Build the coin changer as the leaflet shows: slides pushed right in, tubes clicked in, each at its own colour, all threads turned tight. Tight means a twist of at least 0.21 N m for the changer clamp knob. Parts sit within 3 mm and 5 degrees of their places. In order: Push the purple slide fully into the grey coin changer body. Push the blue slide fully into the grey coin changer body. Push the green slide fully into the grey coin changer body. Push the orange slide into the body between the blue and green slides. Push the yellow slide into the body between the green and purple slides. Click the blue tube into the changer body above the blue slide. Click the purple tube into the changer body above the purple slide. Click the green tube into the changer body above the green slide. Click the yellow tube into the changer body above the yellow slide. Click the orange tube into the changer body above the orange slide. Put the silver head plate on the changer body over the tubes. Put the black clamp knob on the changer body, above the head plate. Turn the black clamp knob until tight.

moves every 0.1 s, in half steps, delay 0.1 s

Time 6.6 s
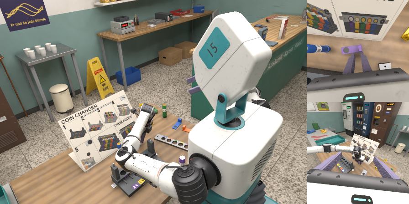C532 R534618475408538502507511599128e626654506 L467714483477596514551500586010e465657401

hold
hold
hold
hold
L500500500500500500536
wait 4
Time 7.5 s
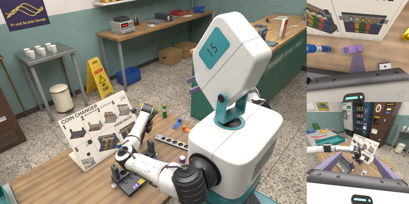C532 R534618475408538502507511599128e626654506 L467714483477596514551500586000e465657401

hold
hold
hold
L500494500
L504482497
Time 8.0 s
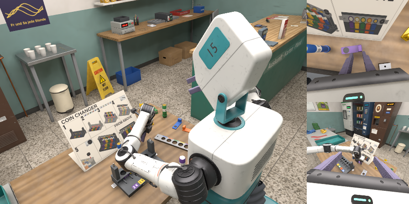C532 R534618475408538502507511599128e626654506 L467714483477596514551500586036e465657401

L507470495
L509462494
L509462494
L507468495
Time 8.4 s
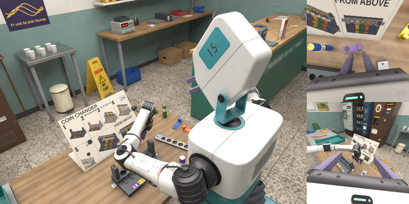C532 R534618475408538502507511599128e626654506 L468708482477596514551500586036e464654401

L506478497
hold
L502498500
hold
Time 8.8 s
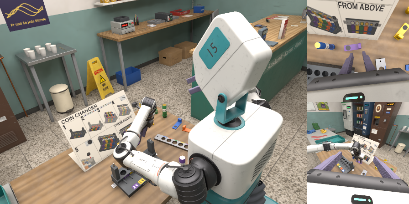C532 R534618475408538502507511599128e626654506 L469703482477596514551500586036e464652401

L500500500
L498498502500500502500
L499492504503500506500
L500482510506500511500
L497472517512500518500
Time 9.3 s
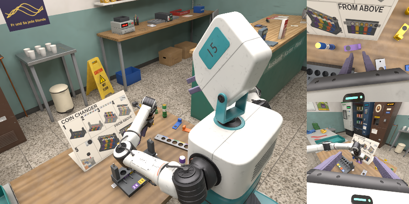C532 R534618475408538502507511599128e626654506 L469703482475596515551500586036e464652402

L494482520512502520500
L487508519509502513500
L487524515503500506500
L489524508
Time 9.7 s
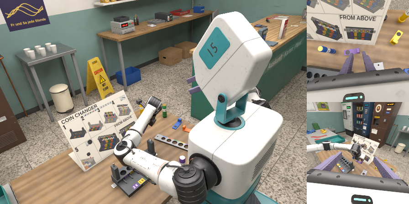C532 R535618474408538502507511599128e626654506 L468700486464590522552500585036e464651402

L494514503
L496506501
hold
hold
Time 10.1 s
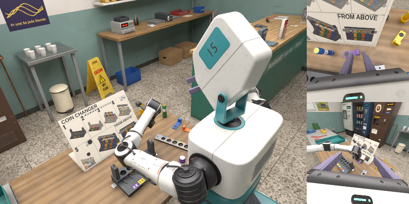C532 R534618475408538502507511599128e626654506 L466704487463590522552500586036e465652402

hold
L494512503
L491524506502500502500
L487534509
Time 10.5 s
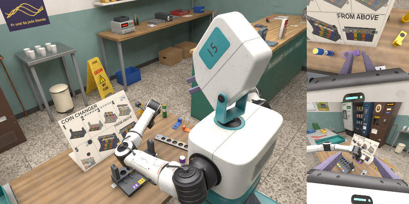C532 R534618475408538502507511599128e626654506 L465705487463590522552500586036e465652402

L485536509
L486532511
L489526508
L494516503
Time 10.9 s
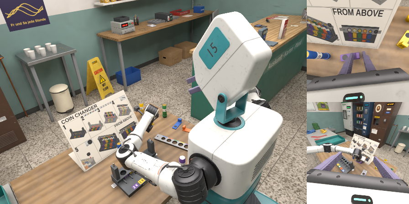C532 R534618475408538502507511599128e626654506 L462713489462590523552500586036e466655402

hold
hold
L500500500500500500464
hold
hold
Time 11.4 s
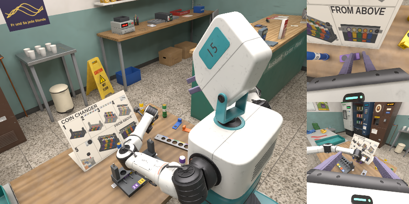C532 R534618475408538502507511599128e626654506 L462714490462590523552500586036e466656402

hold
hold
hold
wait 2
L500486498
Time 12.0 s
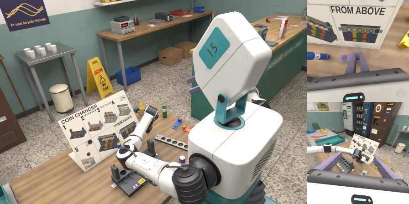C532 R534618475408538502507511599128e626654506 L462714490462590523552500586013e466656402

L501470496500502500500
L504452489500508500500
L510442478498516500500
L518434466498526500500
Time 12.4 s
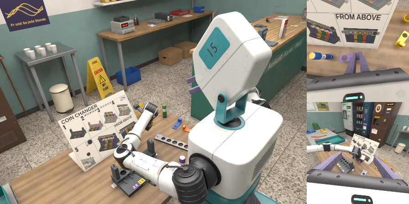C532 R534618475408538502507511599128e626654506 L462706488463590525556500583013e464654401

L524434455498532500500
L528432446496538501500
L531430441496544501500e462482452
L532432433496548501500
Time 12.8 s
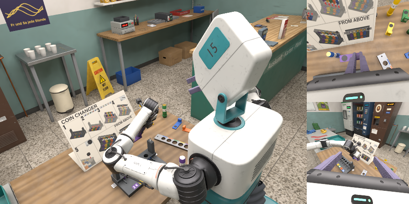C532 R534618475408538502506511599128e626654506 L468691477470590533575501566013e456649392

L528438425496550501500
L523452420496552501500
L520466415498552500500
L513482408498552498500
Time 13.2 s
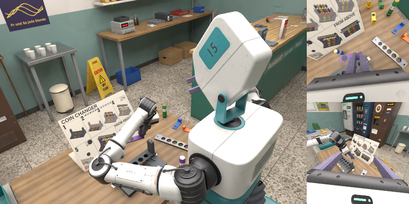C532 R534618475407538502506511599128e626654506 L475679461483590541595503532013e447645378

L506498401497552496500
L499516400499550496500
L495528401499548496500
L493536401499548496500
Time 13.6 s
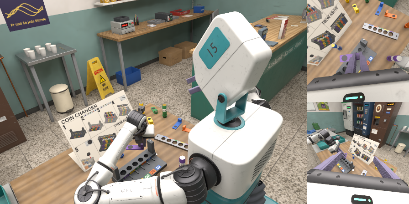C532 R534618475407538502506511599128e626654506 L476679439501590544600501494013e442646352

L494540403499550496500
L494546405497550496500
L495554411498552498500
L495560422500552500500
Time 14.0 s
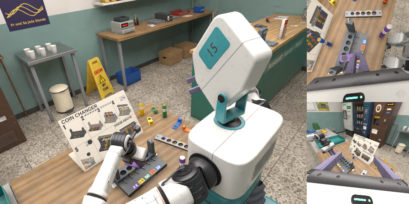C532 R534618474408538502506511599128e626654506 L475688418520589540591499458013e447646322

L495564432500548502500
L498562447500538502500
L499556464498528502500
L498544480498516502500
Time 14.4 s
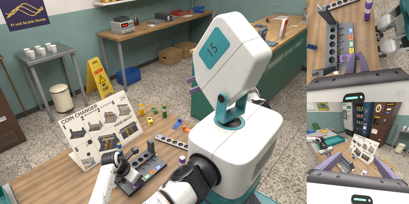C532 R534618474408538502507511599128e626654506 L474702404531589533573500432013e454642308

L498530492
L500516498
hold
hold
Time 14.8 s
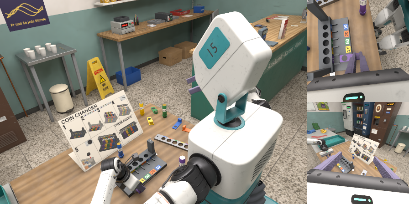C532 R534618475408538502507511599128e626654506 L474708403532590531570500428013e455642307

hold
L495502507502500498500
L488504512
L481504520502500498500
L476502525
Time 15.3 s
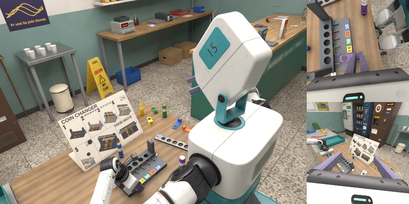C532 R534618475408538502507511599128e626654506 L473708404533589531570499428013e454643308

L475500527
L475500527
L477500527
L478500525
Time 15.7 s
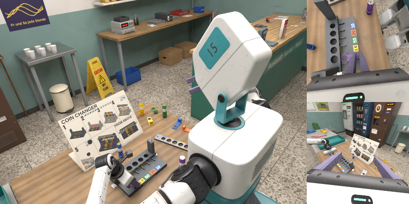C532 R534618475408538502507511599128e626654506 L467709410533589532570499428013e452648314

L481498520
L485500515
L488500512
L490500510
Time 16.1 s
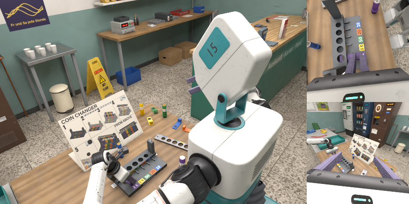C532 R534618475408538502507511599128e626654506 L463708414533589532570499428013e450651318

L491500508
L495500507
hold
hold
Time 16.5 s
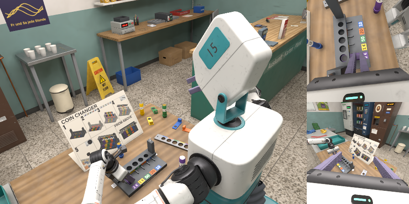C532 R534618474408538502507511599128e626654506 L462709416533589531570499428013e449652320

hold
hold
L498500500500500500510
hold
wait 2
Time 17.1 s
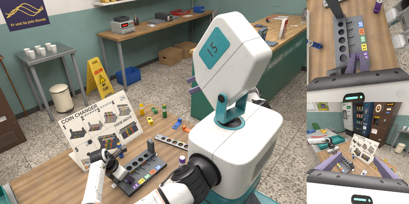C532 R534618475408538502507511599128e626654506 L461708416533589531570499428016e449652321

L500498500
L502488500
L502474500e497484496
L503456504502498500500
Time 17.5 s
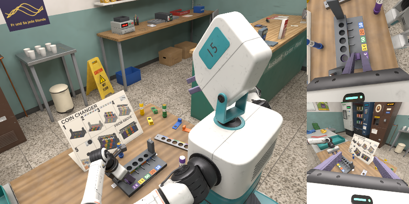C532 R534618475408538502507511599128e626654506 L462707416533589531570499428023e449651321

L504438511502492500510
L509424527502482498500
L514418542504472497516
L518416552506464497500
